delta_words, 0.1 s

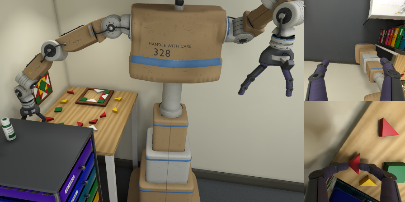R -609 815 1009, 0 100 0, 90 0 43, 21, tips 0 -21 130, 0 17 131. L 369 360 649, 0 100 0, -100 0 2, 126, tips 0 75 146, 0 -74 147. Base. Camera 840, 1 53 85, 100 -3 0

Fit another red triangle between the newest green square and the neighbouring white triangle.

R right 14 up 22 away 21 cw 5 close 15t500505497i500491496 L right 0 B500500500
